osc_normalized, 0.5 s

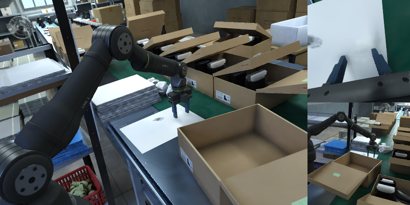R 688 -245 782, 0 0 -100, 73 -68 0, 60. Camera -268 -465 1368, 83 31 -46, 28 -95 -13

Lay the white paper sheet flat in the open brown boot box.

[-0.003, 0.001, -0.066, 0.000, 0.000, 0.000, -0.09]
